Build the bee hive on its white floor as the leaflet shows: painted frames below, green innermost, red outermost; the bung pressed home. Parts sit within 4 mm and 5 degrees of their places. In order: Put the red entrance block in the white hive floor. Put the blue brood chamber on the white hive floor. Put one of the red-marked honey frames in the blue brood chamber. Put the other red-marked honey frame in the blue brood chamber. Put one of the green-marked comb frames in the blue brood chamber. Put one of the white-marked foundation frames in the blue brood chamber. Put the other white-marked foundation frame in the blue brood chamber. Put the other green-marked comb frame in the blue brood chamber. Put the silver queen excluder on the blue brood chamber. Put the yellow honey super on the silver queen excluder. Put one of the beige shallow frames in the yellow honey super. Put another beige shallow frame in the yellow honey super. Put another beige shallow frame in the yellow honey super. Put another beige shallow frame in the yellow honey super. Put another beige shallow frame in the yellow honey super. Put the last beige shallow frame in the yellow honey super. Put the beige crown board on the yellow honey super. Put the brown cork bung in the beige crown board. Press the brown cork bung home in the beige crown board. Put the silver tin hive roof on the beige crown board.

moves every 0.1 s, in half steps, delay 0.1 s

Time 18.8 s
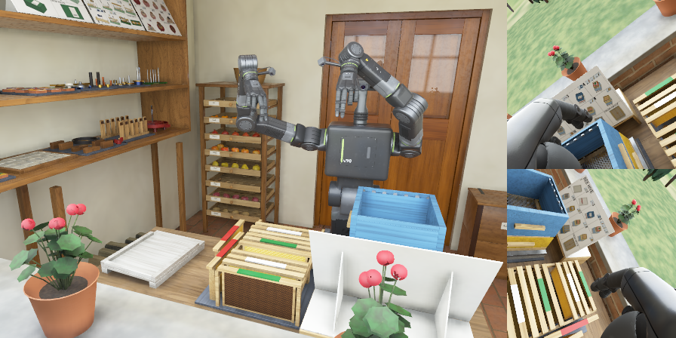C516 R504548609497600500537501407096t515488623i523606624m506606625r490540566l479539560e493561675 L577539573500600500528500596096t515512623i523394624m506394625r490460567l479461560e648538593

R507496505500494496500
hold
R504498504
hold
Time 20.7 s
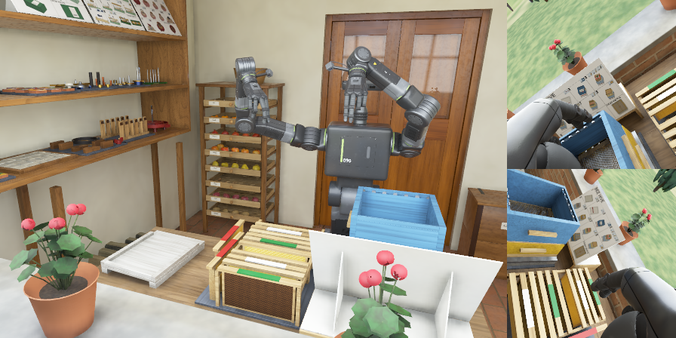C516 R506552610500600500544500410096t515488623i523606624m506606625r490540566l479539560e492563677 L589546573500600500528500596096t515512623i523394624m506394625r490460567l479461560e663540587

R508532501500488500500 L611554502e634494489
R508534503500490500500 L611556502504502498500e637494503
R508534503500490500500 L611556500e635492517
R508532503500488500500 L609556500504502498500e627504520
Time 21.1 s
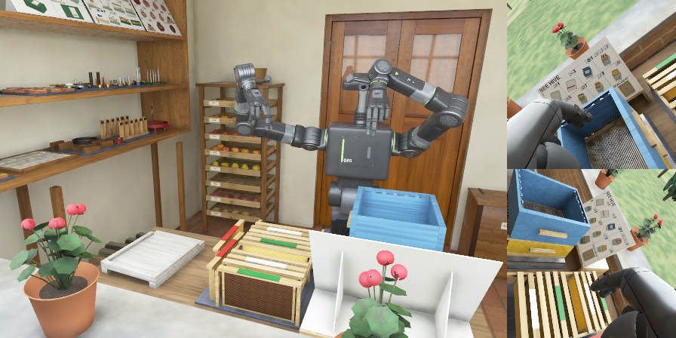C516 R508559610500600500551500414096t515488623i523606624m506606625r490540566l479539560e491567679 L610557573502600502529498596096t515512623i523394624m506394625r490460567l479461560e689539586

R508534501500488500500 L611556500504500498500e616524515
R510534501500488500500 L611556500
R510534499500490500500 L610556498504500498500
R510532501500490500500 L608556498
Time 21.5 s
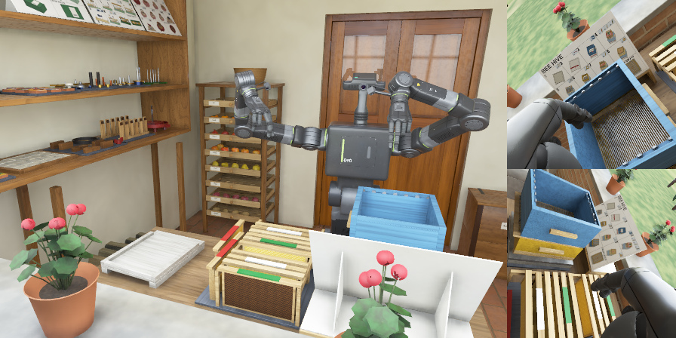C516 R509565610500600500557500418096t515488623i523606624m506606625r490540566l479539560e490571682 L631568573503600503529496596096t515512623i523394624m506394625r490460567l479461560e711546589

R508534499500490500500 L608556498502502498500
R508534501500488500500 L608556498502502498500
R508534501500488500500 L608554498e596564550
R510532501500488500500 L610556498502500496500e595566560
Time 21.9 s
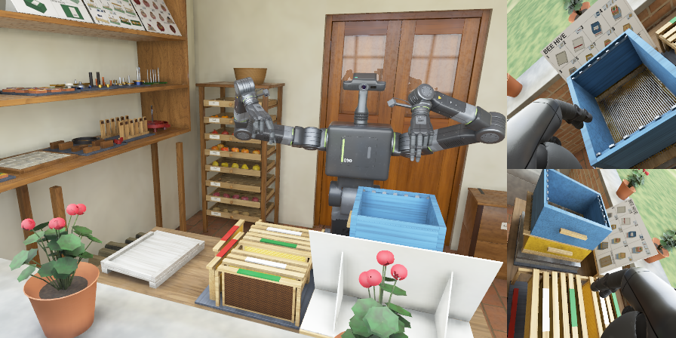C516 R510572610500600500563500423096t515488623i523606624m506606625r490540566l479539560e490574684 L651579572503600504530495595096t515512623i523394624m506394625r490460567l479461560e731559596

R508534501500490500500 L610556498504500496500e588568567
R508534499500490500500 L608556498e583572575
R508534499500488500500 L608556498
R508532499500488500500 L606558498502500498500
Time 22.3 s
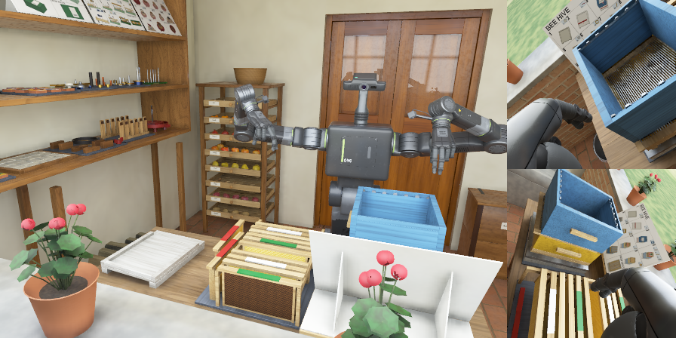C516 R512579610500600500569500427096t515488623i523606624m506606625r490540566l479539560e489576686 L672590572505600506530493595096t515512623i523394624m506394625r490460567l479461560e747573611

R506534501500488500500 L608556498
R506536499500490500500 L608556498502502498500
R506534499500490500500 L608556498502502498500
R508534499500490500500 L606558498
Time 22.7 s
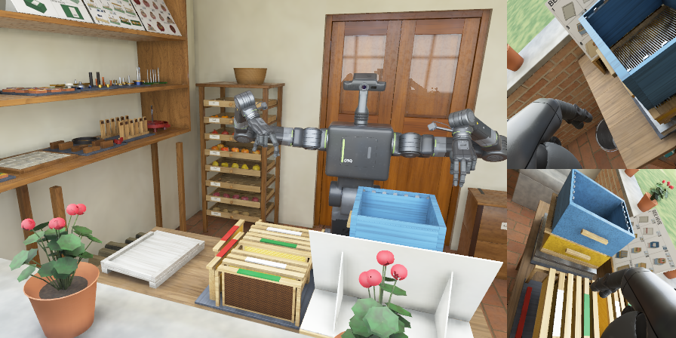C516 R513586610500600500574500432096t515488623i523606624m506606625r490540566l479539560e489578688 L693601572506600507531491595096t515512623i523394624m506394625r490460567l479461560e757585631

R506534499500488500500 L606558496502500498500
R506534499500488498500 L604556496502500496500
R504532498500490500500 L596550495
R504528498500492500500 L584544497502500498500
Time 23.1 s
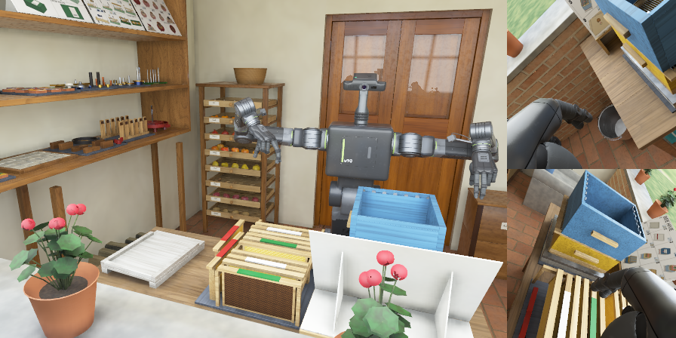C516 R514592610500600500579500438096t515488623i523606624m506606625r490540566l479539560e489580689 L713612572508599508531490595096t515512623i523394624m506394625r490460567l479461560e760592649

R502520498500494500500 L562532497e498518538
R502512498 L538520498
R500506498500498500500 L518508498500500498500
hold
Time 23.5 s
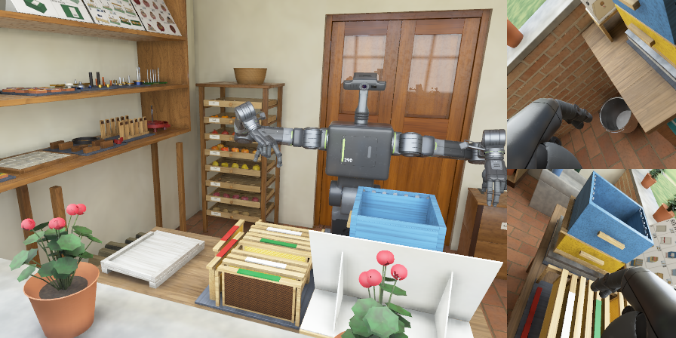C516 R515595610500600500580500441096t515488623i523606624m506606625r490540566l479539560e489580690 L722617572508599509531489594096t515512623i523394624m506394625r490460567l479461560e759595655

hold
hold
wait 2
R498500496 L498498496
R495500494 L497498494
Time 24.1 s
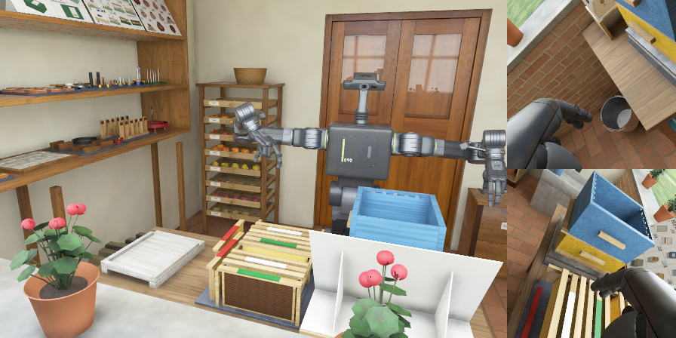C516 R515596610500600500581500441096t515488623i523606624m506606625r490540566l479539560e489580690 L722617572509599509531489595096t515512623i523394624m506394625r490460567l479461560e759595654

hold
hold
hold
hold
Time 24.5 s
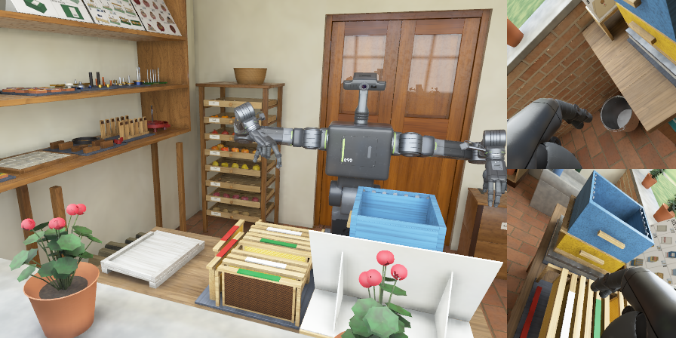C516 R514596609500600500581500441096t515488623i523606624m506606625r490540566l479539560e489580689 L722617572509599509531489595096t515512623i523394624m506394625r490460567l479461560e759594654

B500499500
B500495500
B501489500
B502483499
B502477499
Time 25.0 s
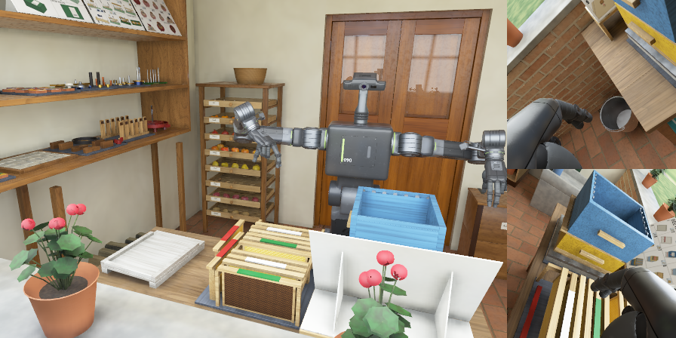C516 R512595610500600500581500441096t515488623i523606624m506606625r490540566l479539560e485580690 L720617572508599509531489595096t515512623i523394624m506394625r490460567l479461560e755594655

B502472499
B502467500
B503462499
B503457499
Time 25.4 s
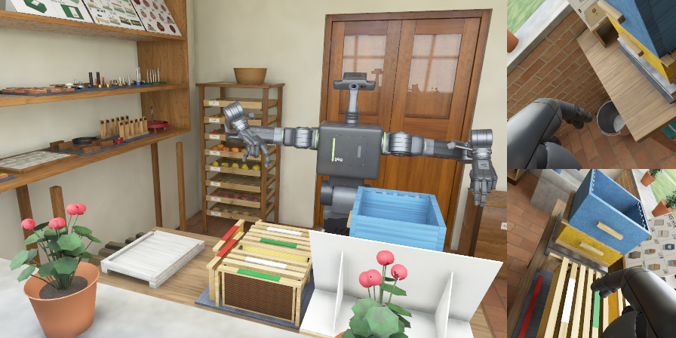C516 R499596613500600500580500440096t515488623i523606624m506606625r490540566l479539560e472580693 L707617575509599509531489594096t515512623i523394624m506394625r490460567l479461560e742594657

R498500498 B504452499
B504449499
B504446498
B504441498
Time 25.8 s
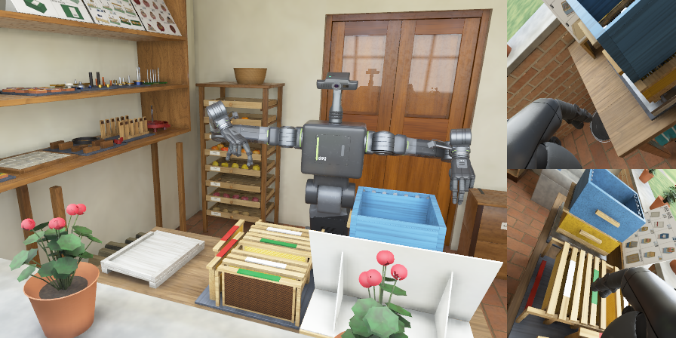C516 R479596617500600500580500440096t515488623i523606624m506606625r490540566l479539560e452580698 L687617579508599509531489594096t515512623i523394624m506394625r490460567l479461560e722594661

L498498500 B505438498
B505435499
B505434498
B505431498
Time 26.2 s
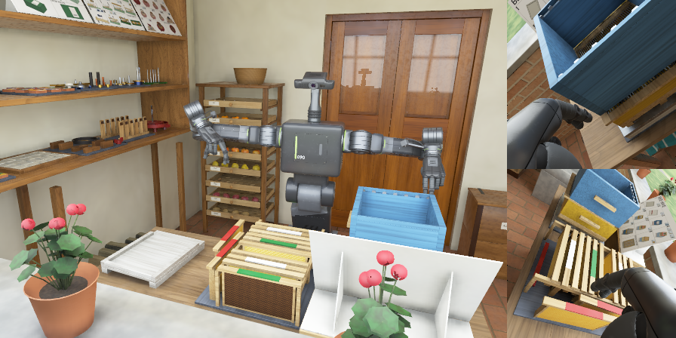C516 R454596623500600500580500440096t515488623i523606624m506606625r490540566l479539560e426580705 L661617584509599509532489594096t515512623i523394624m506394625r490460567l479461560e696594666

B506431498
B506429499
B506429498
B505429498
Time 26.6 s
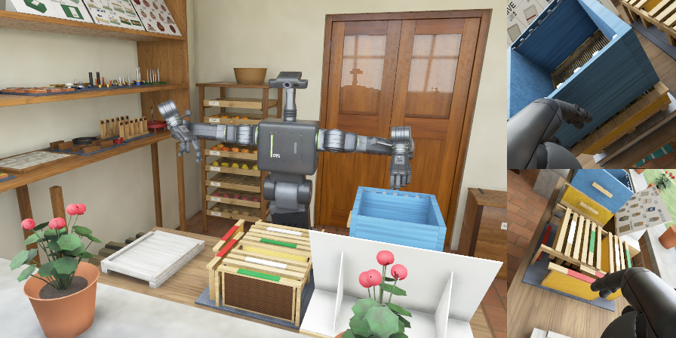C516 R424596630500600500580500439096t515488623i523606624m506606625r490540566l479539560e397580712 L632617590509599509532489594096t515512623i523394624m506394625r490460567l479461560e667594672

B505430498
B505432498
B505432498
B505433498
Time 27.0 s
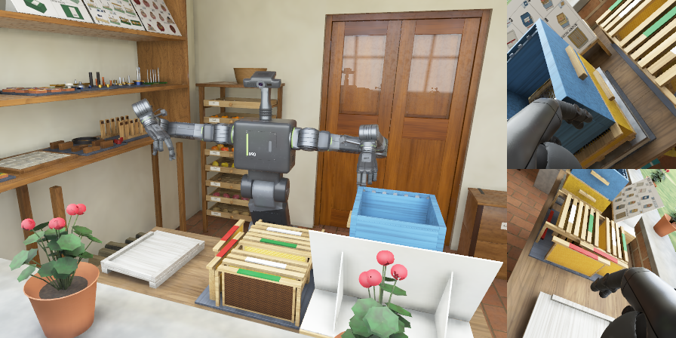C516 R395596638500600500579500439096t515488623i523606624m506606625r490540566l479539560e369580720 L602617596509599509533489594096t515512623i523394624m506394625r490460567l479461560e638594678

B505436499
B505439499
B505443499
B504446498
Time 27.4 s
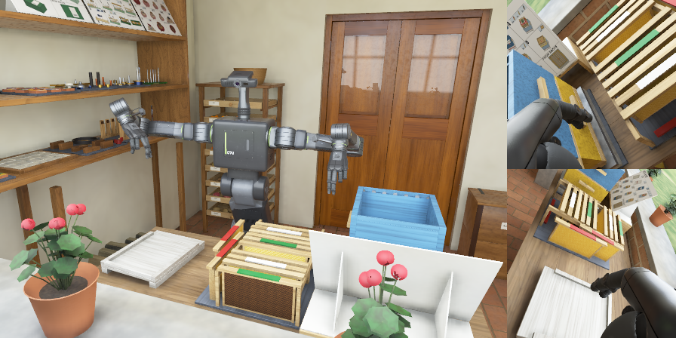C516 R369596645500600500579500439096t515488623i523606624m506606625r490540566l479539560e344580726 L576617602509599509533489594096t515512623i523394624m506394625r490460567l479461560e613594683

B504449498
B503453499
B503458499
B503464499
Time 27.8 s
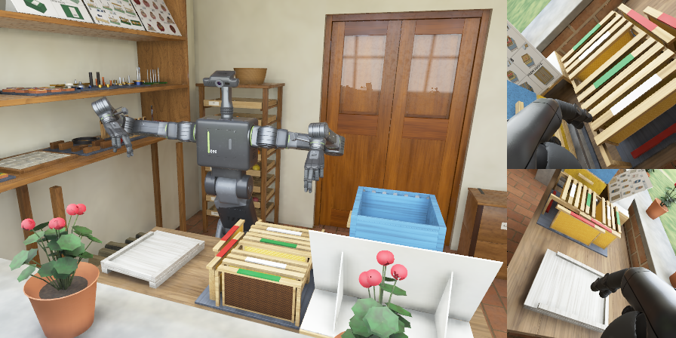C516 R349596650500600500579500438096t515488623i523606624m506606625r490540566l479539560e325580731 L555617606509599509533489594096t515512623i523394624m506394625r490460567l479461560e594594688

B503468499
B502473500
B501479500
B501485499
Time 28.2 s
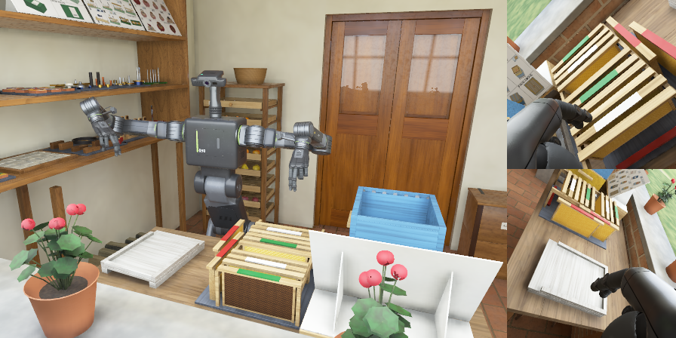C516 R336596653500600500579500438096t515488623i523606624m506606625r490540566l479539560e313580734 L543617609509599509534489593096t515512623i523394624m506394625r490460567l479461560e582594690

B501490499
hold
hold
hold
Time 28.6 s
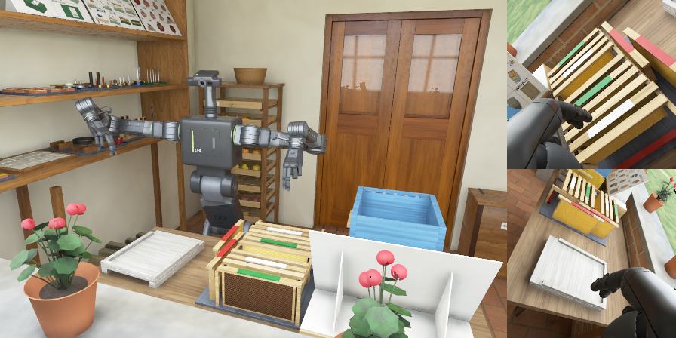C516 R333596654500600500578500438096t515488623i523606624m506606625r490540566l479539560e311580735 L539617610509599509534489593096t515512623i523394624m506394625r490460567l479461560e580594691

hold
hold
hold
L498504498
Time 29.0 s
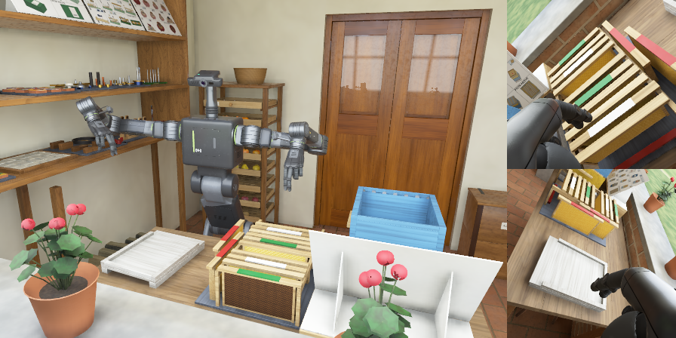C516 R333596654500600500578500438096t515488623i523606624m506606625r490540566l479539560e311580735 L540617610509599509534489593096t515512623i523394624m506394625r490460567l479461560e580594691

L498512498
L500528498
L500540498
L502552498
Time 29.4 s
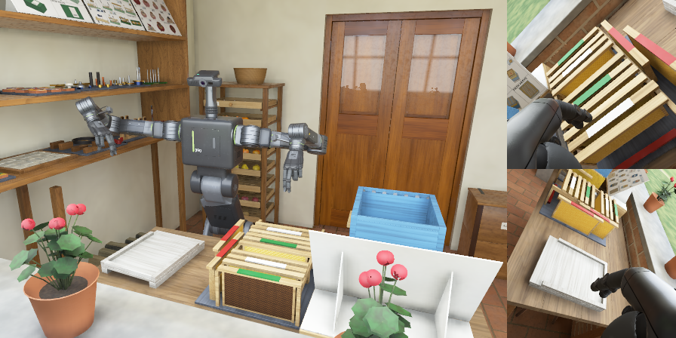C516 R333596654500600500578500438096t515488623i523606624m506606625r490540566l479539560e311580735 L540620610509599509534489593096t515512623i523394624m506394625r490460567l479461560e580594692

L502558498
L500560498e500504518
L500562496e500508514
L500562496
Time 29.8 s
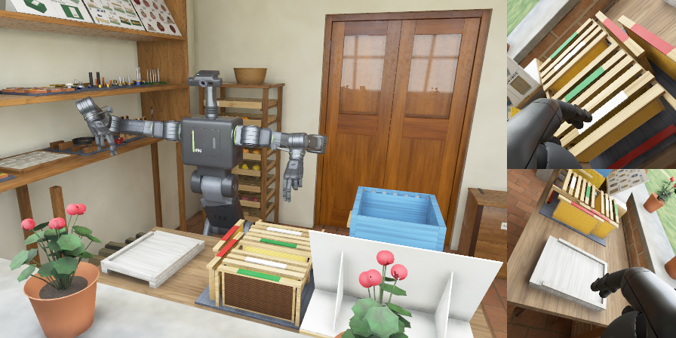C516 R333596654500600500578500438096t515488623i523606624m506606625r490540566l479539560e311580735 L540632610509599509534488593096t515512623i523394624m506394625r490460567l479461560e580595695

L500560496
L500560496
L500560496500502500500
L500556496e500502500
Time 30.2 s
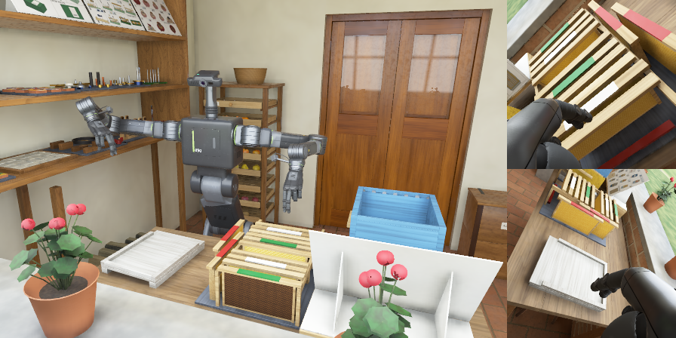C516 R333596654500600500578500438096t515488623i523606624m506606625r490540566l479539560e311580735 L540643609509599509534488593096t515512623i523394624m506394625r490460567l479461560e580594696

L500548498
L500536498
L500522498
L500510498
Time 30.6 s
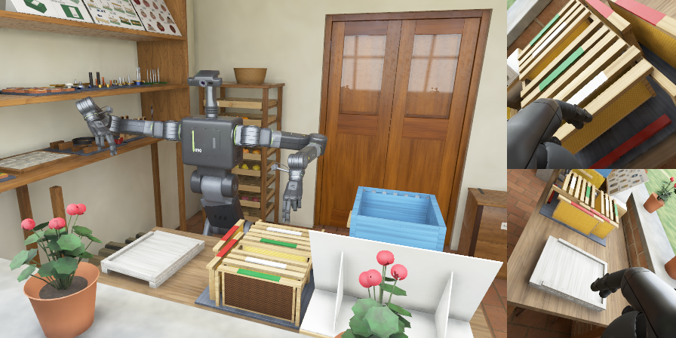C516 R333596654500600500578500438096t515488623i523606624m506606625r490540566l479539560e311580735 L540652609509599509535488593096t515512623i523394624m506394625r490460567l479461560e580595696

hold
hold
hold
L500502498
L502506498
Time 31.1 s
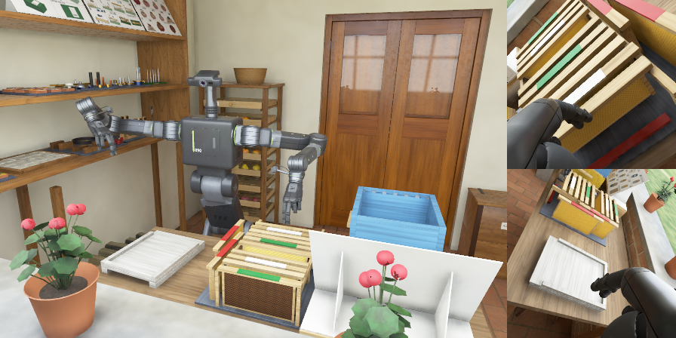C516 R333596654500600500578500438096t515488623i523606624m506606625r490540566l479539560e311580735 L540653609509599509535489593096t515512623i523394624m506394625r490460567l479461560e580594696

L502508498
L500510498
L498512498
L500514500
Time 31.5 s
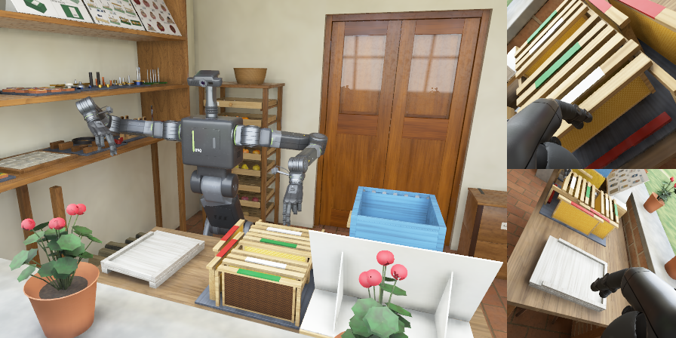C516 R333596654500600500578500438096t515488623i523606624m506606625r490540566l479539560e311580735 L540655609509599509535488593096t515512623i523394624m506394625r490460567l479461560e580594695

L500514500
L500512498
L497508494
L495502489
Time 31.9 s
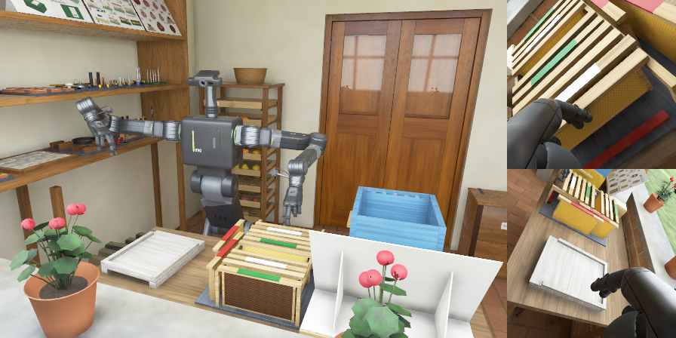C516 R333596654500600500578500438096t515488623i523606624m506606625r490540566l479539560e311580735 L540658608509599509535489593096t515512623i523394624m506394625r490460567l479461560e580594695

L492500479
L489500469
L485500459m501499500e499498456
L483500456
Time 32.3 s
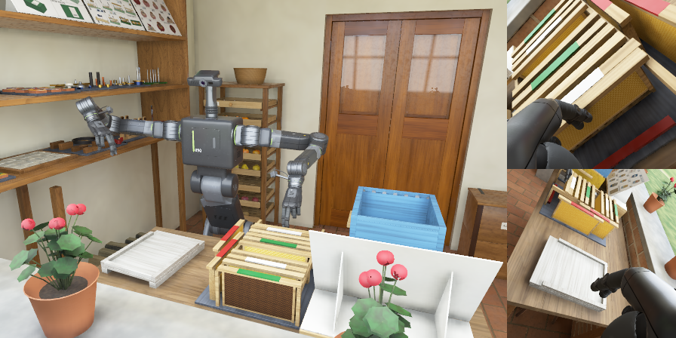C516 R333596654500600500578500438096t515488623i523606624m506606625r490540566l479539560e311580735 L539658604509599509535489593096t515512623i523394624m506395626r490460567l479461560e580593689

L486500463500498500500
L492500479m500498499
L499500494m500497499
L503500506
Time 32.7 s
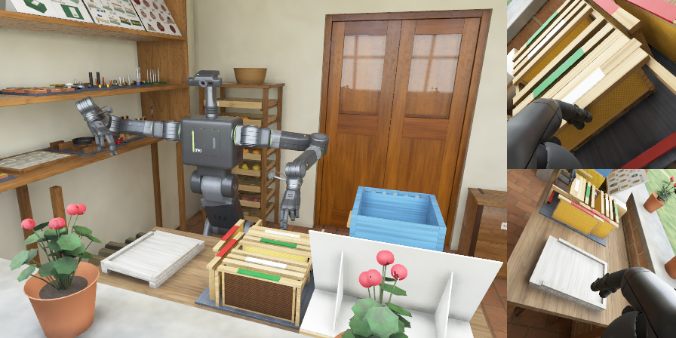C516 R333596654500600500578500438096t515488623i523606624m506606625r490540566l479539560e311580735 L537658599509599509534489593096t515512623i523394624m507394625r490460567l479461560e580592684

hold
Lm499500500
hold
Lm500501501
hold
Lm500501500
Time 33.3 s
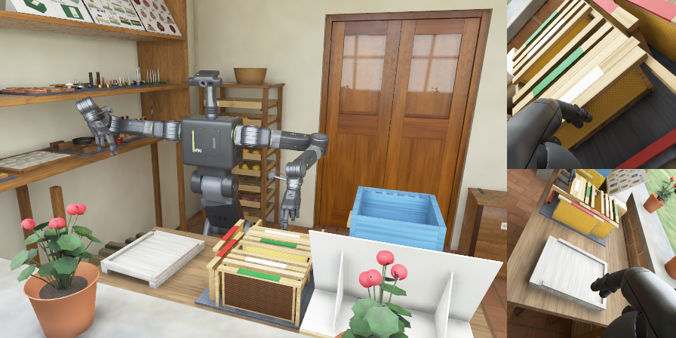C516 R333596654500600500578500438096t515488623i523606624m506606625r490540566l479539560e311580735 L537658600509599509534489593096t515512623i523394624m506394625r490460567l479461560e580593685

hold
L500500500
hold
L502500500
L500498500
L500498500
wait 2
Le502482496
Le501472492
